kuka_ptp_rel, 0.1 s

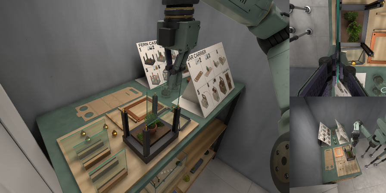R joints 64 110 -51 118 129 -111 -24, 538 11 273, -1 0 -100, 100 5 -1, 2. Torso joints 604. Base. Camera 312 295 444, 66 -53 -53, -63 -77 -1

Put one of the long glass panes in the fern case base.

PTP_REL {A1 -0.08, A2 -0.36, A3 -0.46, A4 0.39, A5 -0.31, A6 0.26, A7 0.11}
GRIP(0.4)
